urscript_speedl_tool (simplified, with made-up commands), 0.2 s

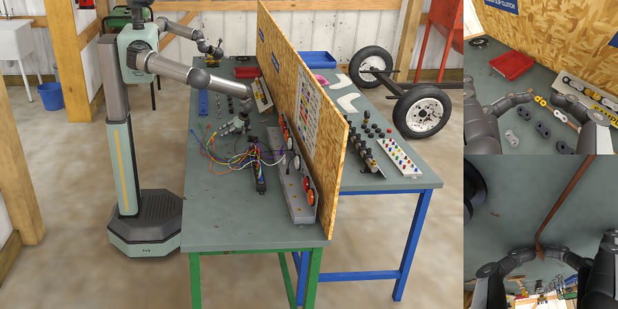R 40 1053 2104, -17 89 43, -97 -9 -21, 10, tips 0 -16 128, 23 100 131, 0 11 131, -23 103 129. L -16 830 2804, 70 47 54, 61 -1 -79, 25, tips 0 23 129, 23 -102 129, 0 -20 131, -23 -103 129. Base. Camera 1057, 0 49 87, 100 0 0

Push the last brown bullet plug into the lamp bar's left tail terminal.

right: speedl(in_tool([-0.011, 0.000, -0.016, 0.00, 0.00, 0.00]), a=5)
right: rq_move(255)
right: set_thumb([0.000, 0.089, -0.060])
right: set_index([0.000, -0.034, 0.028])
right: set_middle([0.000, -0.121, -0.115])
right: set_ring([0.000, -0.025, 0.015])
left: speedl(in_tool([0.000, 0.000, 0.000, 0.00, 0.00, 0.00]), a=5)
left: rq_move(204)
left: set_thumb([0.000, 0.000, 0.000])
left: set_index([0.000, 0.000, 0.000])
left: set_middle([0.000, 0.000, 0.000])
left: set_ring([0.000, 0.000, 0.000])
set_base([0.000, 0.000, 0.00])
